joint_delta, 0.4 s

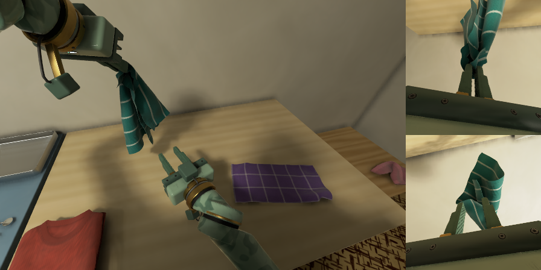R joints 19 1 -45 117 -6 -39 28, 499 87 933, 81 58 -1, -58 81 0, 32. L joints 99 42 -51 119 105 -123 96, 559 175 1147, 73 -13 -67, 18 98 0, 7. Torso joints 240. Base. Head 0 42. Camera 193 0 1281, 74 0 -67, 0 -100 0

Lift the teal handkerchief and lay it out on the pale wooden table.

R494459464456327490628497 L500498499499499499501497 B500500500
